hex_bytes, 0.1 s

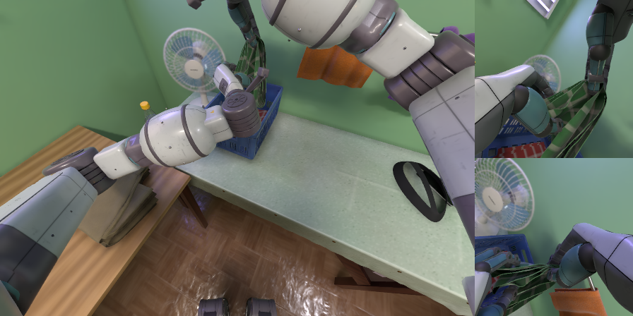R 44 205 594, 43 89 17, -15 -11 98, 0, tips 21 45 153, 31 64 155, 6 64 154. L 15 305 573, 43 33 84, 85 19 -50, 32, tips 22 -30 153, 29 -83 154, 6 -81 154. Base. Head 0 54. Camera 1381, 0 81 58, 100 0 0

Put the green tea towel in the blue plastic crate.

800800800800800800FFF800800800800800800800800800800800800800800800CAE80A7F1800800810800800814800800800800800800
